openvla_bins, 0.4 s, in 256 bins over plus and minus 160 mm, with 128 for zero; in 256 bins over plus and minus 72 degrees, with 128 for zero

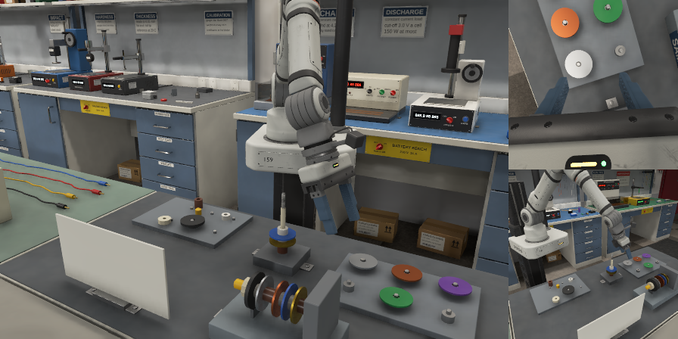R 168 98 807, 30 95 3, -69 24 -68, 69. Base. Camera 466, 0 -95 -32

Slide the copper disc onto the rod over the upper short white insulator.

191 164 115 128 122 125 160 128 128 128
